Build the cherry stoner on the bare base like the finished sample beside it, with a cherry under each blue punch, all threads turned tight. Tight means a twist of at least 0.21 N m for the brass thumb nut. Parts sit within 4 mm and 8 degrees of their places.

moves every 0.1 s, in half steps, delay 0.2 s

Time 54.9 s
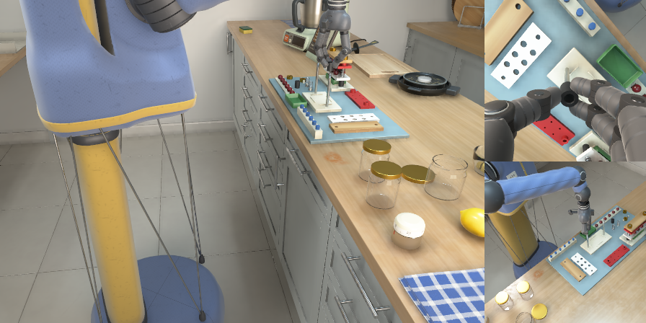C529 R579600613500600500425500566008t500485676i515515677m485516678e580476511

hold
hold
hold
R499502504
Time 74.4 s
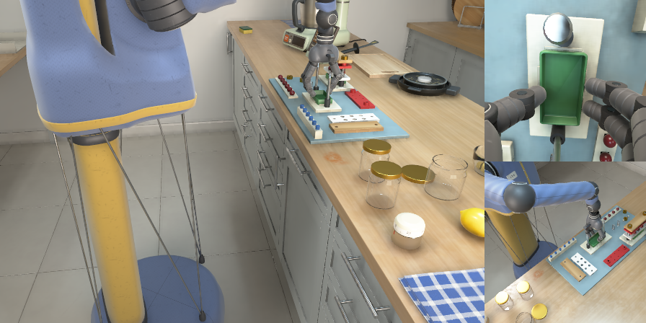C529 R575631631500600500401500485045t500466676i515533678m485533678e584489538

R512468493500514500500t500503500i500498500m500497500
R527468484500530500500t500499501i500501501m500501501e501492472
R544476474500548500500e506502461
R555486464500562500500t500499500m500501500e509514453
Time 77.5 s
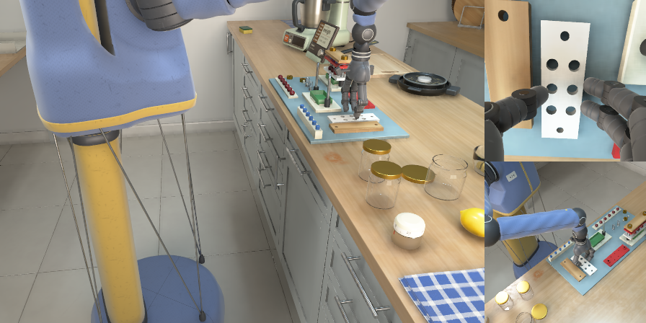C529 R599638592500600500487500599041t500468676i515531678m485531678e588505495

hold
hold
hold
hold
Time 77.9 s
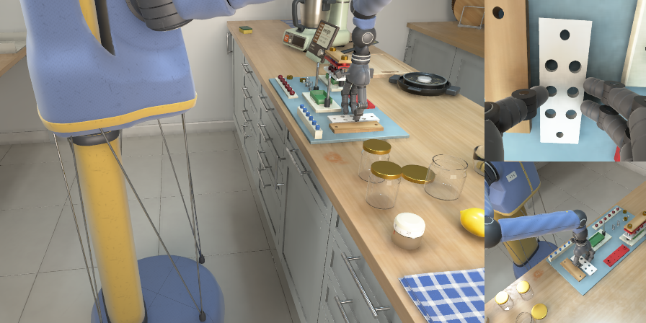C529 R599638592500600500486500599041t500468676i515531678m485531678e588505495

Rt500504500i500494499m500495500
R497500501
Rt500504500i500494500m500495500
Rt500501500i500495500m500495500
Rt500503499i500498499m500498499
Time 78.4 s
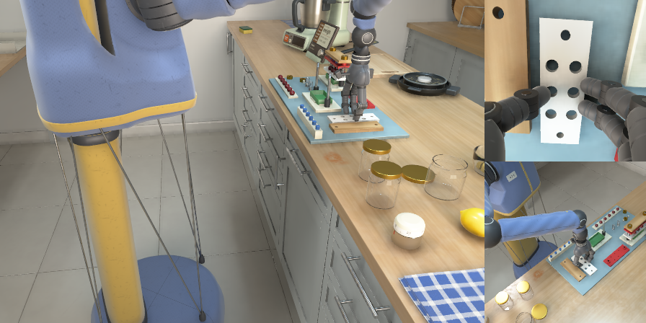C529 R599639592500600500486500599034t500470677i515526678m485526678e588505495

Rt500511497i500493498m500492498
Rt500518494i500488496m500487496
Rt500521493i500485495m500485495
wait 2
R497492501
R496482502500498500500
R498460511500492500500
R497440522498482499500e495462516
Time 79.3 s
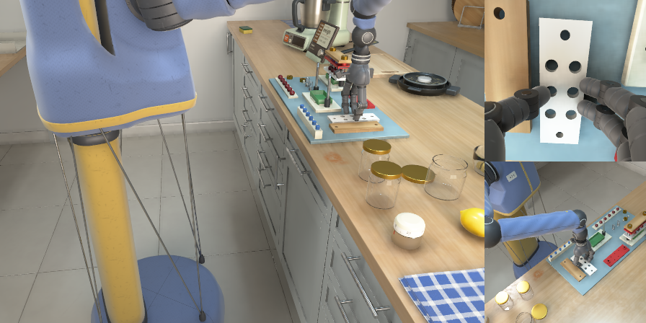C529 R599637592500600500486500599034t500470677i515526678m485526678e588505494

R496416546498464499500e492444538
R494400568500444500500e489434553
R490400577500432500500e487436563
R483406580498426499500e484436568
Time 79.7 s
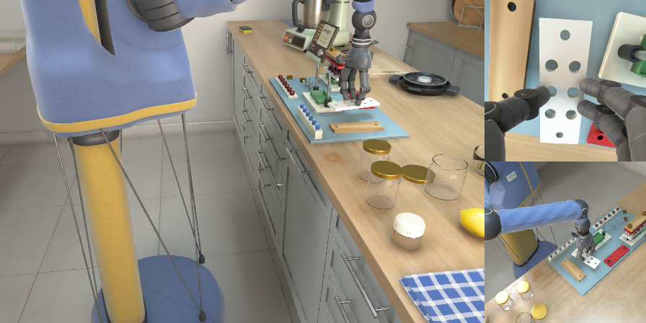C529 R598621601500600501460500592034t500470677i515526678m485526678e586493501

R473418573498424499500e482440567
R462424569497424501500e481444562
R452434562499424502500e479450553
R444444556500424500500e478452548
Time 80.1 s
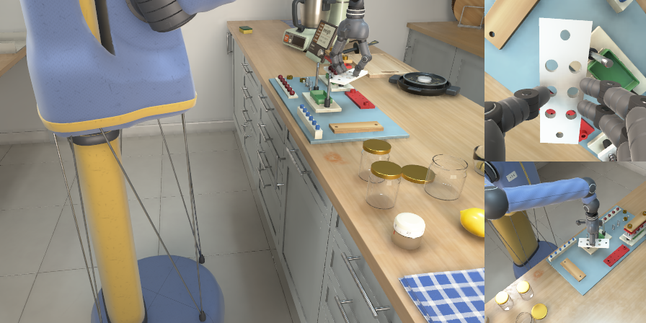C529 R594605615500600500421500561034t500470677i515526678m485526678e583482512

R434460550500426500500e479460546
R431478543500430500500e483472544
R445510533500446500500
R464534519500466500500
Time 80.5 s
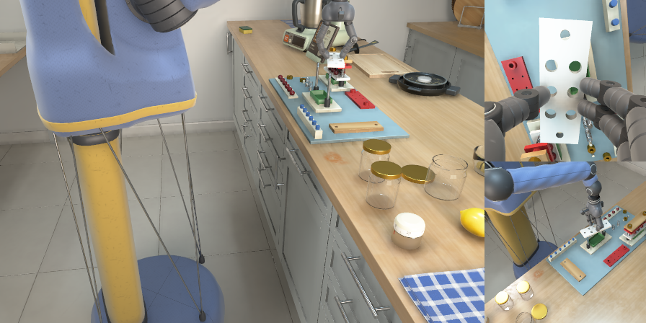C529 R580594628500600500400500501034t500470677i515526678m485526678e577468526

R483534508499484502500
R495516504
R497504501
hold
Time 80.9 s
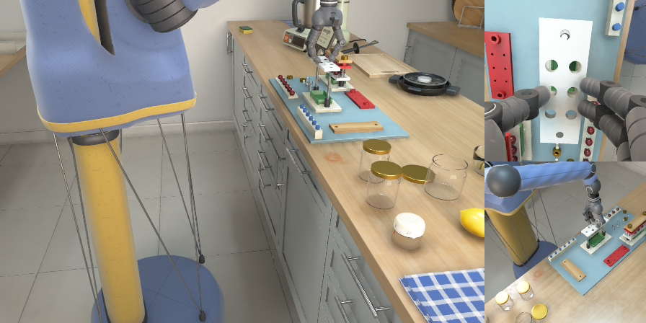C529 R576600631500600499401500485034t500470677i515526678m485526678e577471531

R494496501
hold
hold
R498502503
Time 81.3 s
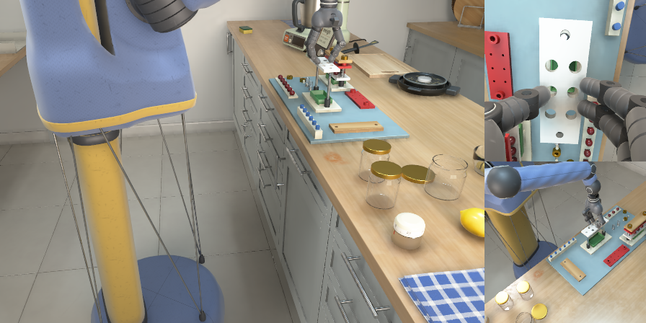C529 R576601631500600500401500486034t500470677i515526678m485526678e578471531

R499506504
R498508503
R496508502
R496508502501500498500
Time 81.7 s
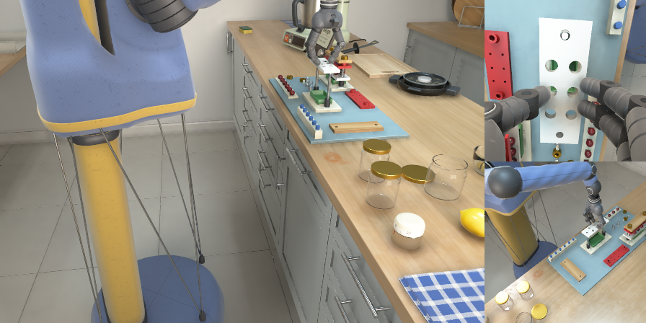C529 R576602631500600500401500486034t500470677i515526678m485526678e578472532

R497508501
R497508501
R497508501
R497508501
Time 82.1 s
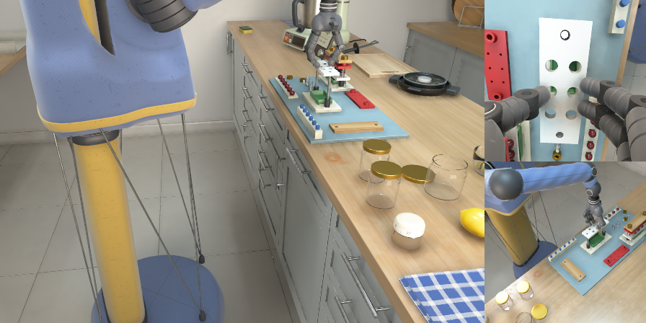C529 R576604631500600500401500486034t500470677i515526678m485526678e579473532

R497508501
R497508501
R497508501
hold
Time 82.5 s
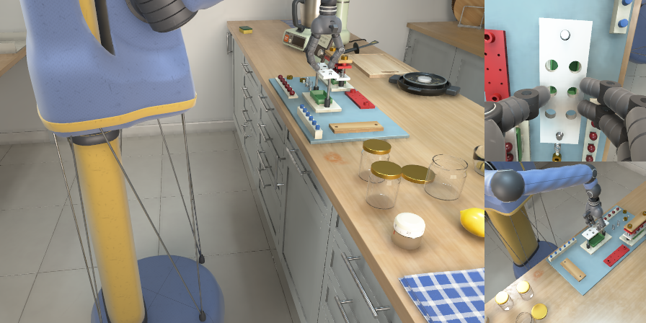C529 R576607631500600500401500486034t500470677i515526678m485526678e580475532

hold
hold
R497518501e506512506
R497544501e511528512
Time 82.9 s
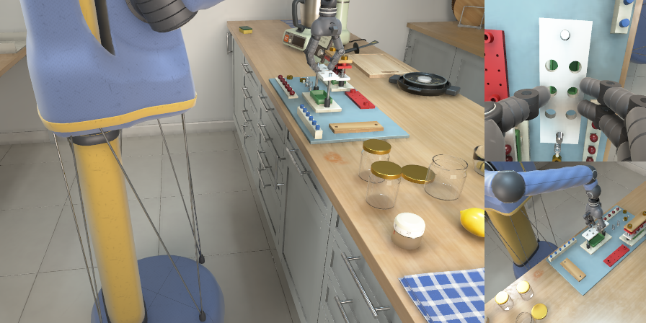C529 R576608631500600500401500486034t500470677i515526678m485526678e580476532

R496562502e516544515
R498570503e516548515
R497560501
R496540499
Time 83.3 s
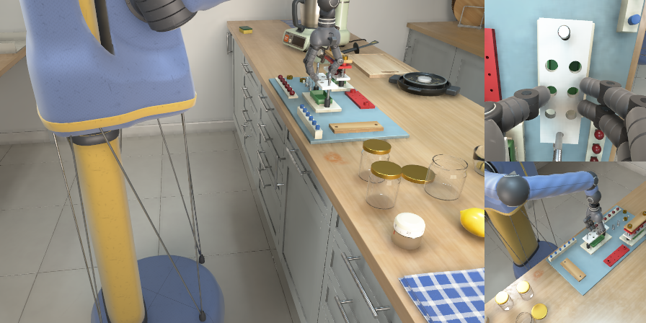C529 R576621631500600500401500486034t500470677i515526678m485526678e582483536

R496518499
hold
R497498501500500500500
hold
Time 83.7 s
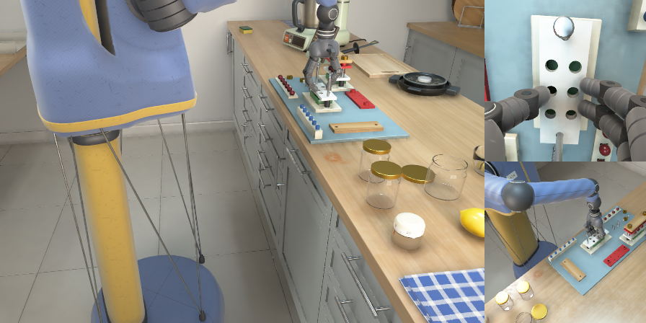C529 R576627631500600500401500486034t500470677i515526678m485526678e584487537

Rt500520493i500486495
Rt500515495i500491497m500490497
R496496502t500504498i500500499m500499499
Rt500496500i500506500m500506500
Rt500494500i500507500m500507500
R497496501
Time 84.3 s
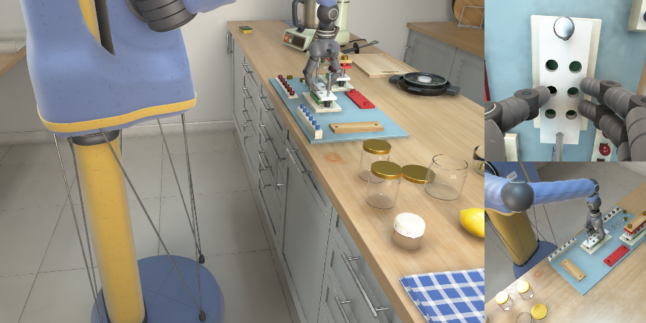C529 R576627631500600500401500486034t500471676i515527678m485527678e584487537

Rt500497500i500503500m500503500
R497496501t500504500i500496500m500495500
R497486501t500511500i500488500m500488500
R493476500t500508500i500493500m500493500
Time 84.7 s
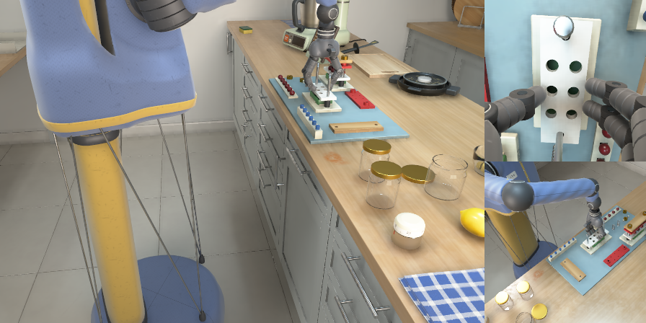C529 R576627631500600500401500486046t500465676i515533678m485533678e584487537

R471476500500504500500t500505499i500496499m500496499
R445482500500508500500t500502500i500497500m500497500e497492505
R419494511500514500500t500504499i500496499m500496499e496498524
R404504530500518500500t500511497i500491498m500491498e495508547
